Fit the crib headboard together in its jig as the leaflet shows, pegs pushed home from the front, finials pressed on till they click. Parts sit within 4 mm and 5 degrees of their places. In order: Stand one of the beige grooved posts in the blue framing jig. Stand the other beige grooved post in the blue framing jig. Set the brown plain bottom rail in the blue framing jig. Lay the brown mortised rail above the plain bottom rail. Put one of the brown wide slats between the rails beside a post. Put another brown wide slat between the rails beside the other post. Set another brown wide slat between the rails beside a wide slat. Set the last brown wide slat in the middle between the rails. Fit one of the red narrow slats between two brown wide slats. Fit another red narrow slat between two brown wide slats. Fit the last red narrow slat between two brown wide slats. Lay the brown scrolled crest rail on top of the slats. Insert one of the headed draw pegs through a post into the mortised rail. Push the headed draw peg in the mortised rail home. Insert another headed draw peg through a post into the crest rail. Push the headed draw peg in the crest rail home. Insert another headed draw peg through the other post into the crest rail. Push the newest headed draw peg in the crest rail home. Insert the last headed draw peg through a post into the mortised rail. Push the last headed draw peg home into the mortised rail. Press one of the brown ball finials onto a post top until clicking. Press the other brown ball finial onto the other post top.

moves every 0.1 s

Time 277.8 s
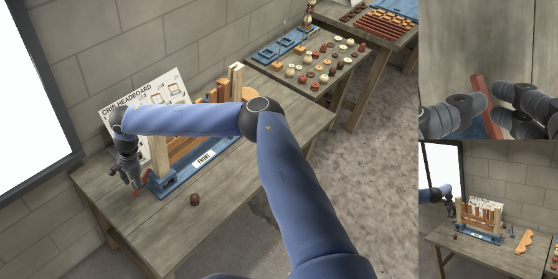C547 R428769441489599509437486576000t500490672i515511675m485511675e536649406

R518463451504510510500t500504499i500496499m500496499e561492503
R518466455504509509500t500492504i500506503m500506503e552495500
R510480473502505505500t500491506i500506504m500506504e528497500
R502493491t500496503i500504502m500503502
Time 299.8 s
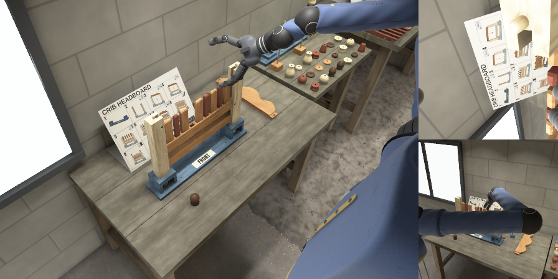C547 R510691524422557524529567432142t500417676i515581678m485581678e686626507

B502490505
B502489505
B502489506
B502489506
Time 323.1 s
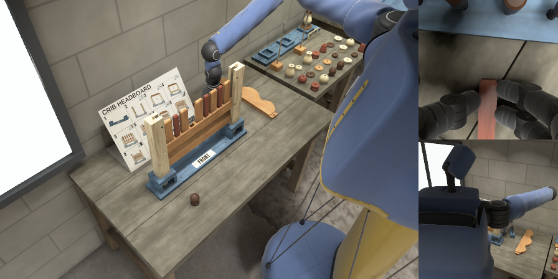C547 R507793561501600500595499468015t500481675i515518677m485518677e587653614

R500470500499502500500
R498459499499505501500i500491497m500491497
R496454497498511504500
R492452494496518507500t500512496m500490497e511485505
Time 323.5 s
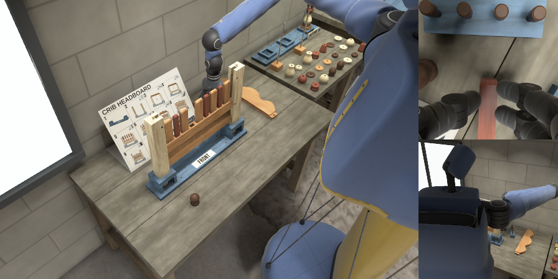C547 R505778561498600499592501460015t500481675i515518677m485518677e592646617

R489452492495524508500e511485505
R486452491494526509500
R487453491494527510500
R486450491494528510500
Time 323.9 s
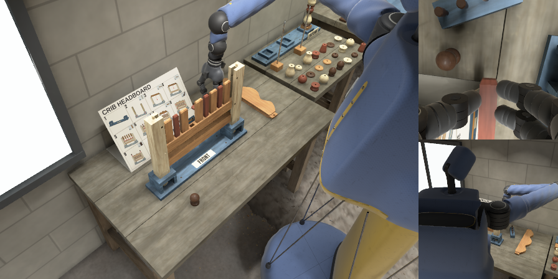C547 R499757557484599494571508430015t500481676i515518677m485518677e602640620

R487451490494528510500e504490501
R487452490494527510500e501488500
R487452490494527511500e498489499
R486453490494528510500e494490498
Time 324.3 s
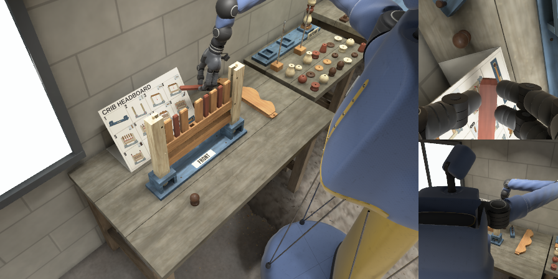C547 R493737552468595496536509407015t500481676i515518677m485518677e607634622

R486452490495528510500e488486496
R486452490495528510500
R486452489495526510500
R488456490495525509500
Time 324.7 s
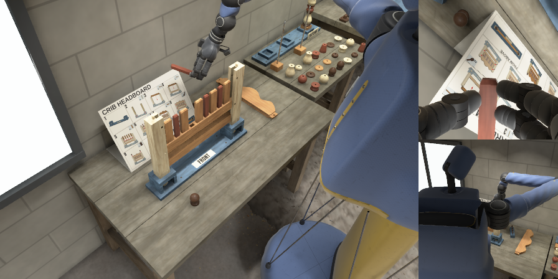C547 R486717548455589505497504400015t500481676i515518677m485518677e604627621

R490463492496521508500
R492472494497516506500e476481490
R496484497498510504500e481482491
R499492499
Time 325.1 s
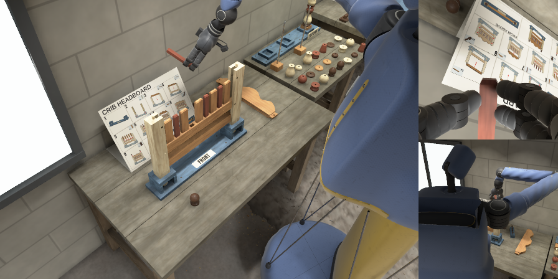C547 R482704546449585512473497404015t500481676i515518677m485518677e599619618

hold
R502500501
hold
hold
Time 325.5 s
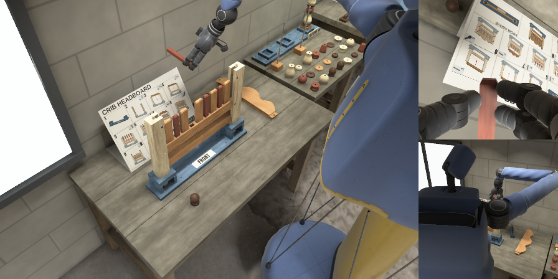C547 R482704546449585512472497404015t500481676i515518677m485518677e599618617

hold
hold
R502500500
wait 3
B500502499
B499507496
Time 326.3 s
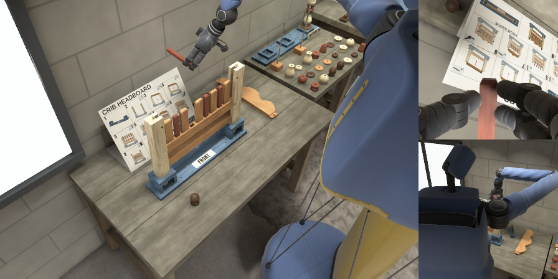C547 R482704545449585512472497404015t500481676i515518677m485518677e599618617

B497514492
B496522487
B495530482
B494537478
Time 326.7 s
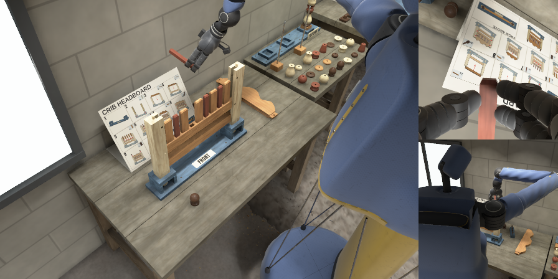C547 R485704542449585514468497405015t500481676i515518677m485518677e603618610

B492544475
B491551471
B490556468
B490560465
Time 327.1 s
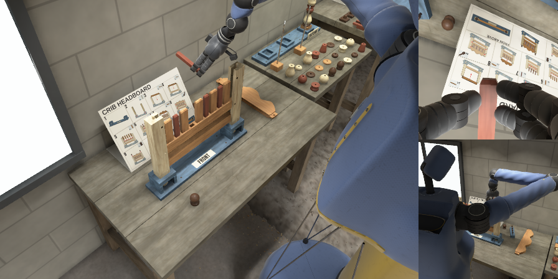C547 R493703533450585519460497408015t500481676i515518677m485518677e613618592

B488563464
B487567463
B487571461
B487573459
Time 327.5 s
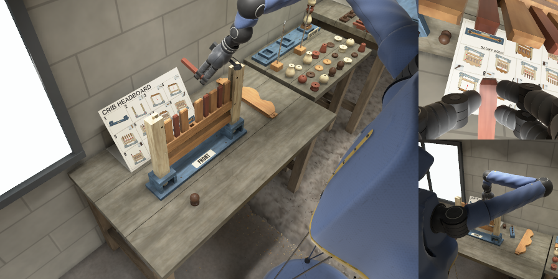C547 R496705522453585524450497413015t500481676i515518677m485518677e621619567

B487574458
R503497499 B487573458
B487573458
B488572459
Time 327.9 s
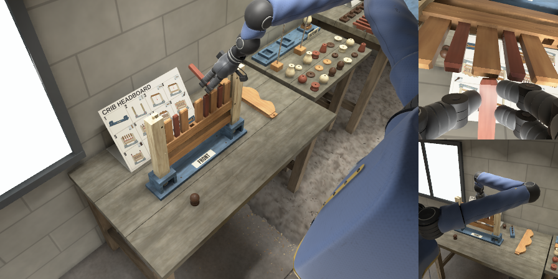C547 R502704509456585529440497420015t500481676i515518677m485518677e632619538

B488570461
B488566462
B489562464
B490558467
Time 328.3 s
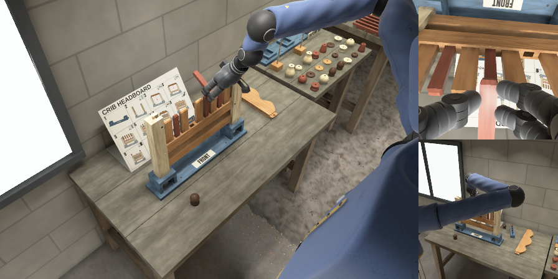C547 R505704496460585534432497427015t500481676i515518677m485518677e638619511

B490553470
B491546474
Rt500513495i500492498 B493540478
B494533481
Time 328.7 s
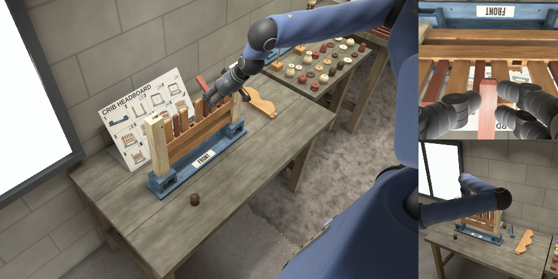C547 R506704488462585537427497432015t500481676i515518677m485518677e640619491

B495526485
B496518490
B498510494
hold
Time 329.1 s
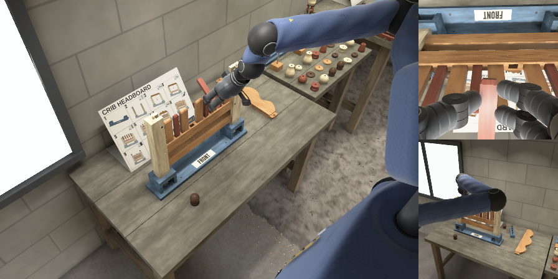C547 R507704485463585538425497434015t500481676i515518678m485518677e641619483

hold
hold
hold
hold
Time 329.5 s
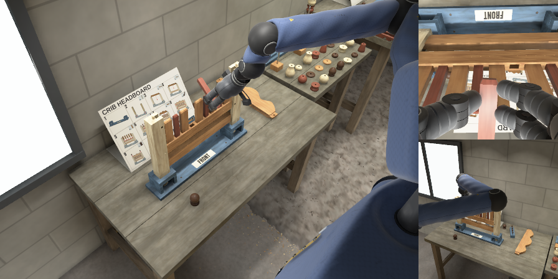C547 R507704485463585538425497434015t500481676i515518678m485518677e640619483

R499499497499504504500
R498500498498509508500
R498502498497513513500
R496502497497516516500
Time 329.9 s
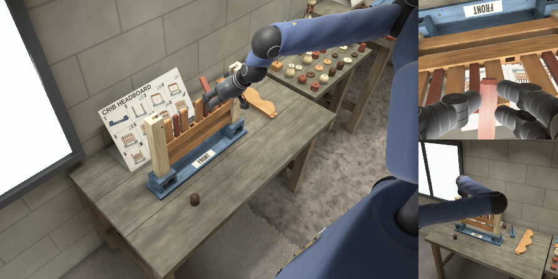C547 R506705485458581540418484446015t500481676i515518678m485518677e643621483

R497502496497519518500
R495502495496520519500
R495502495496520520500e511517499
R496502496495520520500e510516499
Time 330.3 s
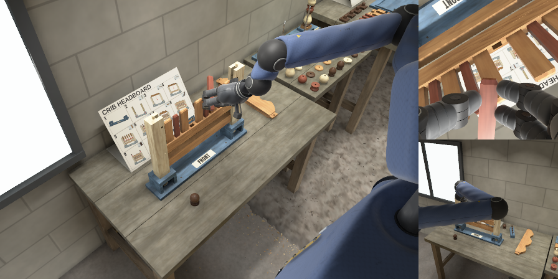C547 R504706484450572549413459472015t500481676i515518678m485518677e646628483

R496500496491516521500e524520495
R496501497487511522500
R498500498486508523500
R498499498485508524500
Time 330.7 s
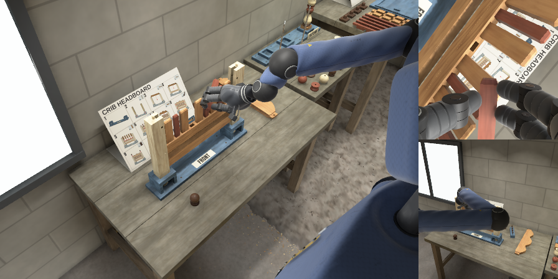C547 R502707483438564546427431498015t500481676i515518678m485518677e657637480

R497499497485508524500
R496499496485507524500e543527480
R496499496486507524500
R496498497486507524500
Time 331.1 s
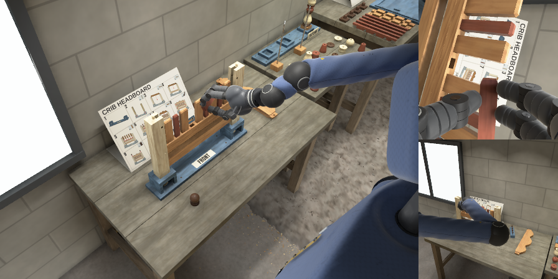C547 R501707482425551542454414523015t500481676i515518678m485518677e672647475

R496500497486507524500
R496499498486507524500
R497500497485508525500
R497499497485508525500e512528488
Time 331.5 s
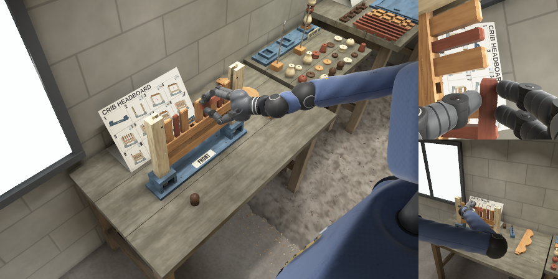C547 R499707482416535542487413547015t500481676i515518678m485518677e680659469

R496499497486508524500
R495499497486508524500
R495500496486508524500e495533495
R496500496486509524500e489534497
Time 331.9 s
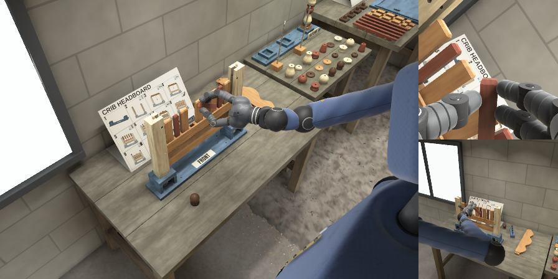C547 R497707481413517546521427565015t500481676i515518678m485518677e680670467

R495500496486509524500
R495499496486509524500
R494499496487509524500
R494499495487509524500
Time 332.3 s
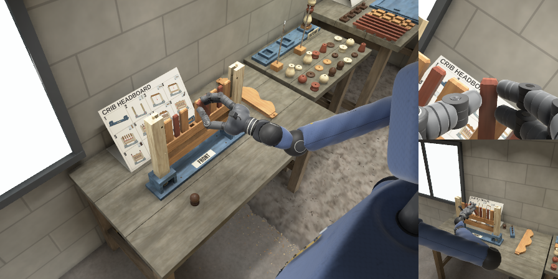C547 R496707480417500555549454574015t500481676i515518678m485518677e673686466

R494499495486509524500e469547494
R495499496486510524500e467547493
R495499496488509521500e467545491
R495500497490508518500e471540490
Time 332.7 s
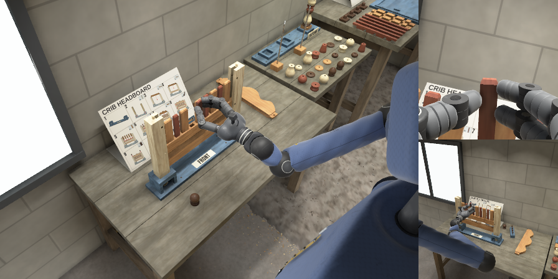C547 R494706479426489566567487573015t500481676i515518678m485518677e661704463

R493502500492506514500e475530492
R490507504495504509500e480521495
R489510507e486512497
R490510508500501502500e491505500
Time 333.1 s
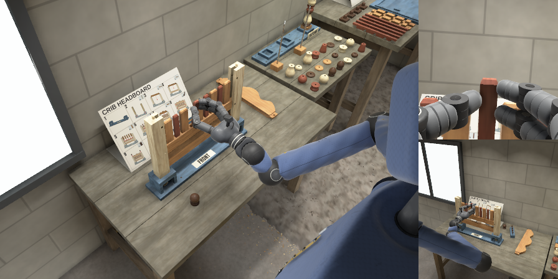C547 R491710482430486570571500571015t500481676i515518678m485518677e652714461

R494505504
hold
hold
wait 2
R499498499
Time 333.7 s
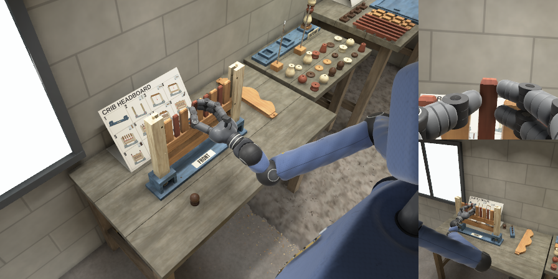C547 R490711483430485570571500571015t500481676i515518678m485518677e651714461

R498497498
hold
hold
hold
R499503500
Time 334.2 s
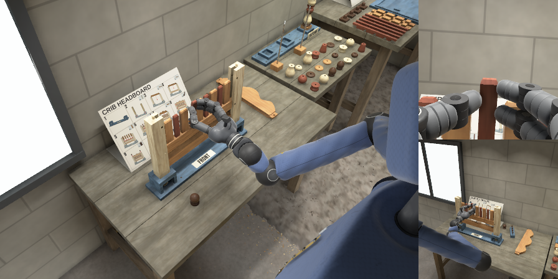C547 R489711483430485570571500571015t500481676i515518678m485518677e650714461

R499508501499500499500
R498509501
R498506501499501499500
R497504501498500498500
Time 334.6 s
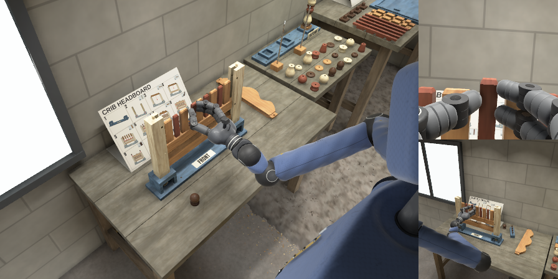C547 R488715484430487571571501570015t500481676i515518678m485518677e650715460

R498502501497500497500
R498502501
R498503500498500498500
R498505500498500498500
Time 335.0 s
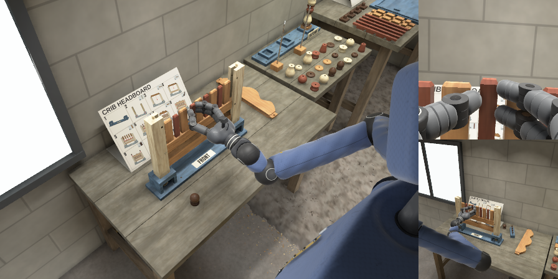C547 R488717485430492571571501570015t500481676i515518678m485518677e650714461

R498506500
hold
hold
hold
R500499498t500506497i500495498m500495498
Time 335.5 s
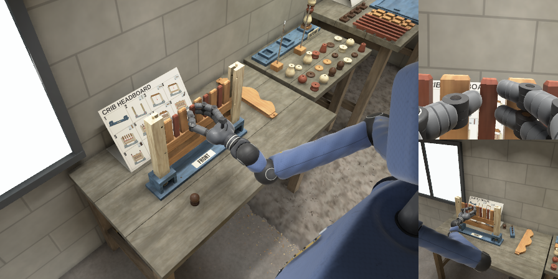C547 R487718485430493571571501570015t500481676i515519678m485518677e650715461

Rt500499500i500499500m500499500
R500499498t500499500i500502500m500501500
R500499498t500498500i500503500m500503500
R500499498t500497500i500504500m500504500
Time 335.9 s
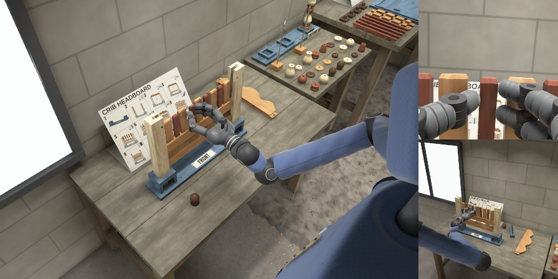C547 R487719485430493571571501570018t500479676i515520678m485520678e650715460

Rt500495500i500505500m500505500
Rt500495500
Rm500503500
Rt500498501m500503501
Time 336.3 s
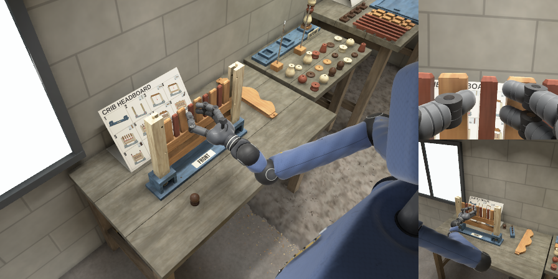C547 R487719485430493571571501570028t500474676i515525678m485524677e650715460

Rm500503501
Rm500503501
hold
R504499494e504496501
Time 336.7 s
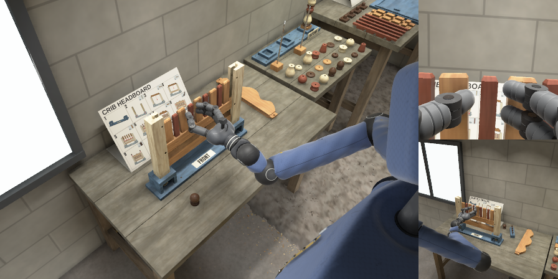C547 R487719485430493571571501570029t500473677i515525678m485525678e650715460

R511500487m500503501
R516500482m500501500
R516500481m500499500
R512500485
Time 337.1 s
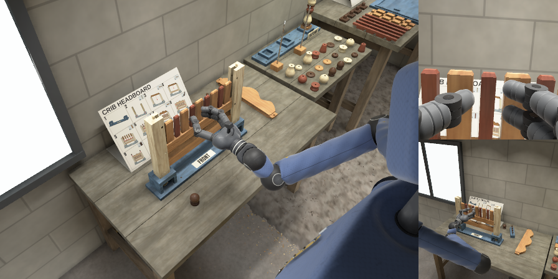C547 R493719479430493571571501570030t500473677i515525678m485527678e654716458

hold
hold
R499499499
hold
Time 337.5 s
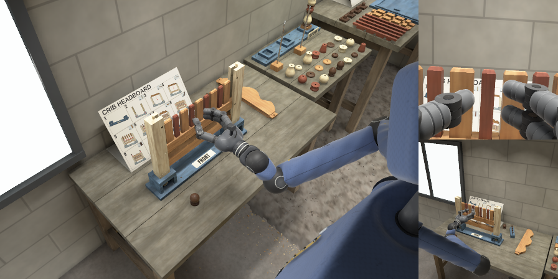C547 R495719478430493571571501570030t500473677i515525678m485526678e655716458

hold
hold
hold
hold
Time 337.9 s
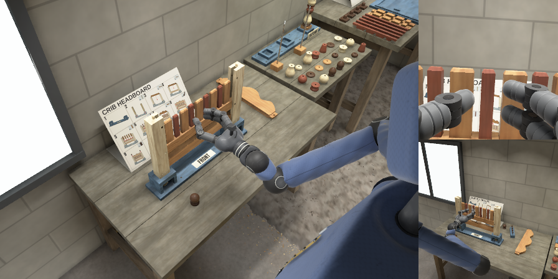C547 R495719478430493571571501570030t500473677i515525678m485526678e655716458

R505502502502498495500t500498500i500502500m500501500e515482506
R512507506505495490500t500489500i500511500m500510500e531467509
R521512512507491485500t500481500i500519500m500518500e547450509
R526515515509489481500t500476500i500525500m500524500e556442506
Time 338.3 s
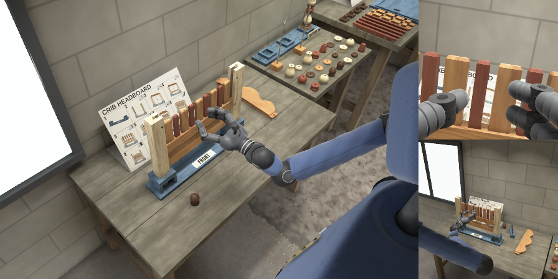C547 R499723480425498566566488574049t500463677i515535678m485535679e665706460

R530517517510487478500t500474500i500526500m500526500e558435502
R531519518510486476500t500476500i500524500m500525500e555435498
R532520519510486475500t500485499e550439494
R531520519510486475500m500508499e542446492
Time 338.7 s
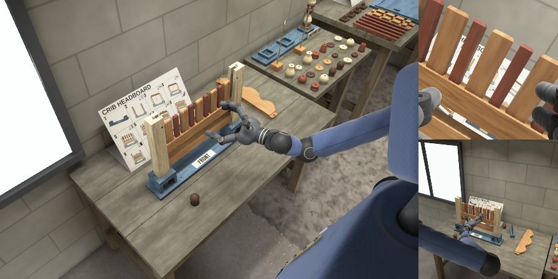C547 R511731488416513553544458580108t500434677i515564679m485564679e685682460

R532519519511486475500e537452490
R531519519510486475500t500499500e530459490
R531519519510486475500e524465491
R530518519510487476500i500501500e518471493
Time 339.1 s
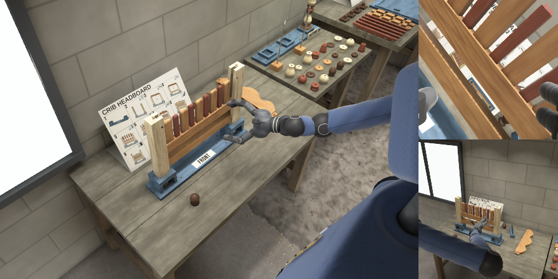C547 R523740496415535541510436576112t500432677i515566678m485567678e697666457

R530518518510487476500
R529518518510487475500
R530518518510487475500
R529518518510487476500
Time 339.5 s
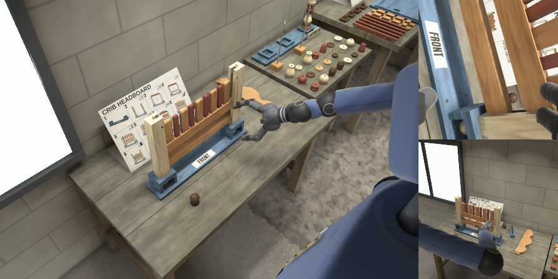C547 R536750504424556533473427563113t500431677i515567678m485567678e701658455

R528518517510487476500
R527518517511487476500
R528518517511487476500e490492509
R527518517511488476500
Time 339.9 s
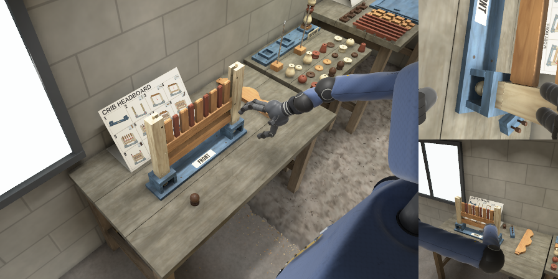C547 R549758512439573530440433543113t500431677i515567678m485567678e700655457

R525517516510489477500
R522516514509490479500
R518513511507492483500
R512509506505494488500
